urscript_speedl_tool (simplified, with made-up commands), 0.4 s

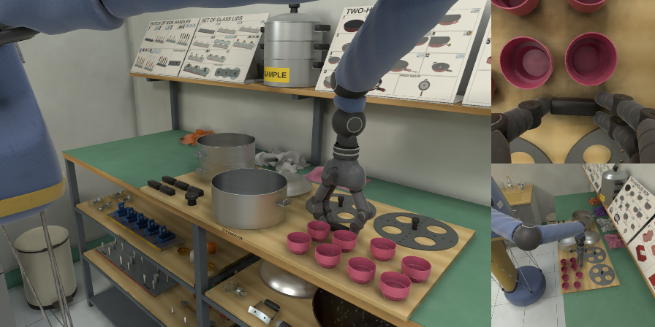R 237 437 851, 0 100 0, -64 0 77, 58, tips 0 -41 177, 15 39 178, -15 39 178. Camera 473, 0 31 95, 100 0 0

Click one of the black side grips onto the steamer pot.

speedl(in_tool([0.001, 0.002, -0.060, 0.00, 0.00, -0.03]), a=5)
rq_move(185)
set_thumb([0.000, 0.020, -0.001])
set_index([0.000, -0.019, -0.002])
set_middle([0.000, -0.020, -0.002])
